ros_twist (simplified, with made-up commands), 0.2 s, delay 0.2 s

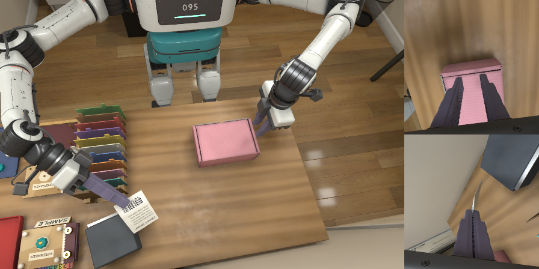R 675 -257 182, 51 60 -61, -62 -24 -75, 0. L 509 166 131, 0 -6 -100, 100 -1 0, 30. Base. Camera 785 -109 791, -39 12 -91, 18 98 6

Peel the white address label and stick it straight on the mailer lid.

right_twist: {linear: {x: -0.065, y: 0.218, z: 0.003}, angular: {x: -0.01, y: -0.04, z: 0.55}}
right_gripper: {position: 0.000}
left_twist: {linear: {x: 0.000, y: 0.000, z: 0.000}, angular: {x: 0.00, y: 0.00, z: 0.00}}
left_gripper: {position: 0.030}
cmd_vel: {linear: {x: 0.000, y: 0.000}, angular: {z: 0.00}}
